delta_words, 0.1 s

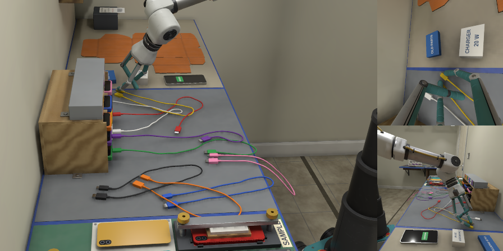R -198 716 1496, -52 82 25, 74 57 -36, 47, tips 0 53 155, 16 9 199, -15 9 200. Base. Camera 1596, 3 50 86, 100 -5 0

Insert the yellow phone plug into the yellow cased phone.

R left 1 down 11 away 3 tipaway 0 close 1t500500500i500500500m499500500 B500500500
